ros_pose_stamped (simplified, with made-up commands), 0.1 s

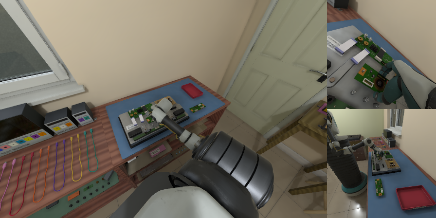R 461 -405 80, 0 -3 -100, 97 -26 1, 51, tips 14 13 124, 23 79 125, 6 79 126, -10 43 56, -22 42 51. Base. Head -46 46. Camera 51 -63 713, 48 -50 -72, -72 -70 0
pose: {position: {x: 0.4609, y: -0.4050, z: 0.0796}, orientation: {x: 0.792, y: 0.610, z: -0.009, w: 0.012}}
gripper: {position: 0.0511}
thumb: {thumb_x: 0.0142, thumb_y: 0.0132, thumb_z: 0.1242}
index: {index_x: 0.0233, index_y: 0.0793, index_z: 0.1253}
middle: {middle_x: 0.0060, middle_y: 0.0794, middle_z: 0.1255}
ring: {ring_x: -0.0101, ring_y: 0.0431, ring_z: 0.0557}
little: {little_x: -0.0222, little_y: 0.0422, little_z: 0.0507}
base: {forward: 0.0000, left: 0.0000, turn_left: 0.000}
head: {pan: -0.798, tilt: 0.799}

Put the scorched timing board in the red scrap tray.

pose: {position: {x: 0.4615, y: -0.4057, z: 0.0852}, orientation: {x: 0.792, y: 0.610, z: -0.009, w: 0.013}}
gripper: {position: 0.0365}
thumb: {thumb_x: 0.0149, thumb_y: 0.0299, thumb_z: 0.1222}
index: {index_x: 0.0236, index_y: 0.0732, index_z: 0.1246}
middle: {middle_x: 0.0058, middle_y: 0.0713, middle_z: 0.1236}
ring: {ring_x: -0.0106, ring_y: 0.0427, ring_z: 0.0555}
little: {little_x: -0.0217, little_y: 0.0417, little_z: 0.0508}
base: {forward: 0.0000, left: 0.0001, turn_left: 0.000}
